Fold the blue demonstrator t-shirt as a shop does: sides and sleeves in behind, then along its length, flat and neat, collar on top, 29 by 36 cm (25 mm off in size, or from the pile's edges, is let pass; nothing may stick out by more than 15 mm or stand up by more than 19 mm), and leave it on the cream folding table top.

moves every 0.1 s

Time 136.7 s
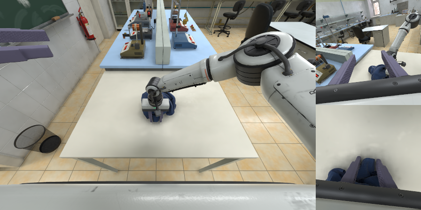C552 R503638330500600500400500500045e560529306 L438527322580518557556509418076e370549218 E500552

hold
hold
R500501500500500500492
hold
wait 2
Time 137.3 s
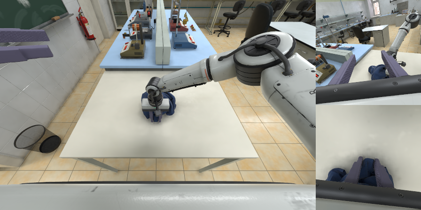C552 R503638330500600500400500500035e560529306 L438527322580518557556509418076e370549218 E500552

R501501500500500500491
hold
hold
hold
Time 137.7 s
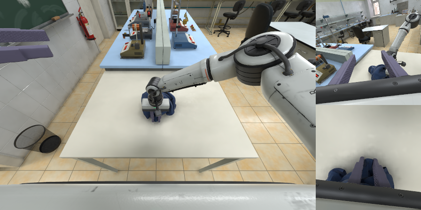C552 R503638330500600500400500500026e561529306 L438527322580518557556509418076e370549218 E500552

R500501500500500500492
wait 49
R500500500500500500491
hold
hold
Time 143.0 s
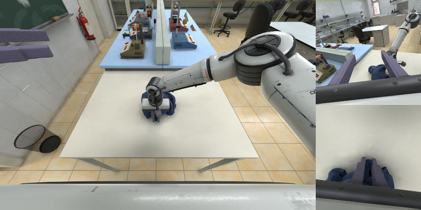C552 R503638330500600500400500500016e561529306 L438527322580518557556509418076e370549218 E500552

hold
R500500500500500500495
hold
hold
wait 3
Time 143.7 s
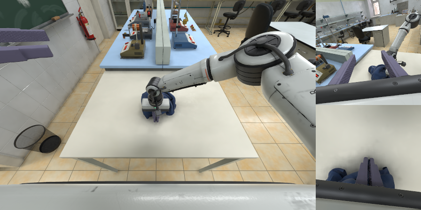C552 R503638330500600500400500500005e561529306 L438527322580518557556509418076e370549218 E500552

R501486502502500500500
R501471504504500500500
R501465504505500500500
R502466504505500500500
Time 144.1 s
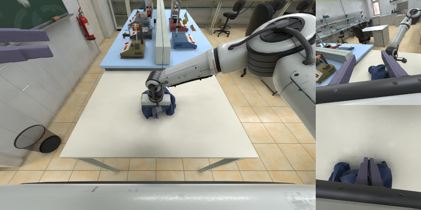C552 R503628332500600505400500500005e563521305 L438527322580518557556509418076e370549218 E500552

R502465505504500500500
R502465505504500500500
R502466504505500499500
R502465504505500499500e504474492
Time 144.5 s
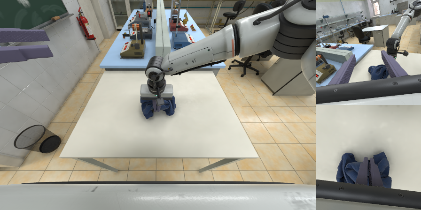C552 R504613334500599513400500500005e567510302 L438527322580518557556509418076e370549218 E500552

R502465504505500500500e505475491
R502465505504500500500e505478491
R502465505504500500500
R502464504505500500500
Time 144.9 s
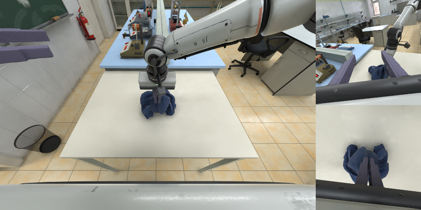C552 R505597336500598520400500500005e569500298 L438527322580518557556509418076e370549218 E500552

R503464504505500500500
R502463505505500500500
R502462505507499500500
R502460506509499500500e507477484
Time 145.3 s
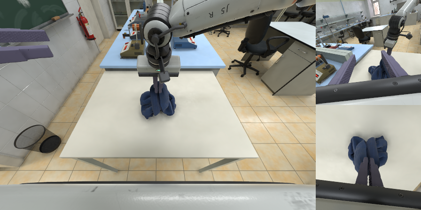C552 R506583337499596527400499499005e573492293 L438527322580518557556509418076e370549218 E500552

R503458506510499500500e507476482
R502458505510499501500e508478482
R502458505510499501500e509481482
R503457506510499501500e508483482
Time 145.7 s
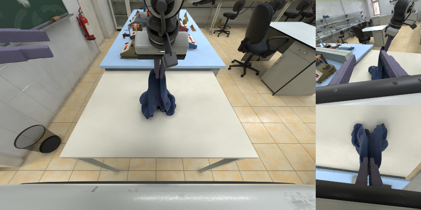C552 R507564340498591541400498498005e577482285 L438527322580518557556509418076e370549218 E500552

R503457506510499501500e508484483
R503457505510499501500e508485483
R503457505510499500500e507486483
R503457505510499500500e507488483
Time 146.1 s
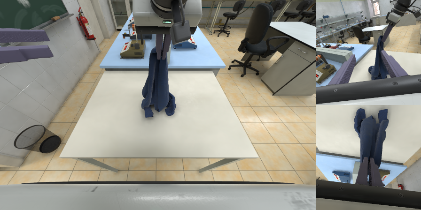C552 R508543342496583556400498495005e581476278 L438527322580518557556509418076e370549218 E500552

R502456506510499501500e507489484
R503456506510499501500e507490484
R503455505510499501500e506490484
R502455505510499501500e505491485
